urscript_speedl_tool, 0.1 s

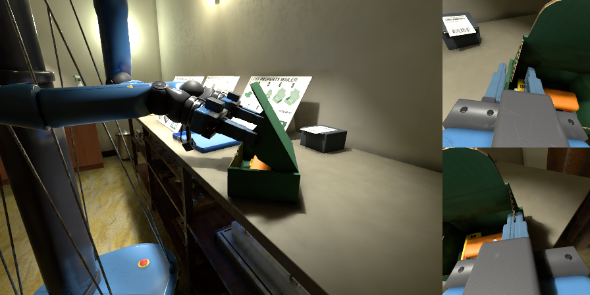R 63 127 452, 91 34 -25, -27 2 -96, 2. L 114 128 656, 92 34 -20, -21 -1 -98, 35. Base. Camera 272, 0 32 95, 100 0 0

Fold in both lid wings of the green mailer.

speedl(in_tool([0.000, 0.000, 0.000, 0.00, 0.00, 0.00]), a=5) # right
rq_move(255) # right
speedl(in_tool([0.000, 0.000, 0.000, 0.00, 0.00, 0.00]), a=5) # left
rq_move(118) # left
set_base([0.000, 0.000, 0.00])
